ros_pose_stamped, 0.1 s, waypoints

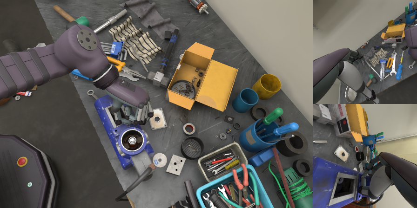R 698 -208 104, -25 -53 -81, 88 -48 4, 0, tips 17 31 121, 18 49 123, 7 35 70, -9 34 62, -22 33 55. L 611 175 333, 0 0 -100, -100 0 0, 114, tips 15 24 137, 21 -109 141, 4 -109 140, -13 -110 136, -28 -111 118. Camera 622 -392 690, 26 33 -91, 87 -49 7
right_pose: {position: {x: 0.6982, y: -0.2078, z: 0.1043}, orientation: {x: 0.821, y: 0.482, z: -0.252, w: 0.173}}
right_gripper: {position: 0.0000}
right_thumb: {thumb_x: 0.0167, thumb_y: 0.0306, thumb_z: 0.1210}
right_index: {index_x: 0.0182, index_y: 0.0492, index_z: 0.1229}
right_middle: {middle_x: 0.0070, middle_y: 0.0349, middle_z: 0.0702}
right_ring: {ring_x: -0.0091, ring_y: 0.0338, ring_z: 0.0618}
right_little: {little_x: -0.0223, little_y: 0.0334, little_z: 0.0554}
left_pose: {position: {x: 0.6106, y: 0.1746, z: 0.3330}, orientation: {x: 0.707, y: -0.707, z: -0.001, w: 0.001}}
left_gripper: {position: 0.1142}
left_thumb: {thumb_x: 0.0150, thumb_y: 0.0244, thumb_z: 0.1374}
left_index: {index_x: 0.0211, index_y: -0.1092, index_z: 0.1406}
left_middle: {middle_x: 0.0040, middle_y: -0.1093, middle_z: 0.1405}
left_ring: {ring_x: -0.0125, ring_y: -0.1100, ring_z: 0.1359}
left_little: {little_x: -0.0281, little_y: -0.1111, little_z: 0.1181}

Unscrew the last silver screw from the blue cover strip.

right_pose: {position: {x: 0.7009, y: -0.2060, z: 0.1010}, orientation: {x: 0.676, y: 0.672, z: -0.202, w: 0.226}}
right_thumb: {thumb_x: 0.0171, thumb_y: 0.0364, thumb_z: 0.1185}
right_index: {index_x: 0.0192, index_y: 0.0382, index_z: 0.1169}
right_middle: {middle_x: 0.0070, middle_y: 0.0359, middle_z: 0.0665}
right_ring: {ring_x: -0.0091, ring_y: 0.0359, ring_z: 0.0578}
right_little: {little_x: -0.0224, little_y: 0.0345, little_z: 0.0524}
left_pose: {position: {x: 0.6109, y: 0.1746, z: 0.3326}, orientation: {x: 0.707, y: -0.707, z: 0.000, w: 0.000}}
